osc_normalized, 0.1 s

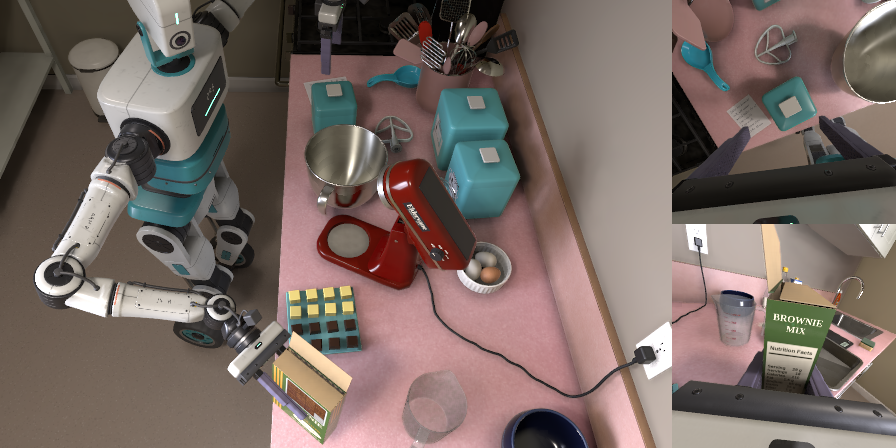R 553 -621 138, 85 -45 -28, -44 -89 10, 46. L 390 287 268, 0 0 -100, 0 -100 0, 128. Base. Camera 634 -901 1186, -10 56 -82, 98 22 3

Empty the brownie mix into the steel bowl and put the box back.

[-0.014, 0.086, 0.121, -0.084, 0.043, 0.050, 0.32, 0.000, 0.000, 0.000, 0.000, 0.000, 0.000, -1.00, 0.000, 0.000, 0.000]
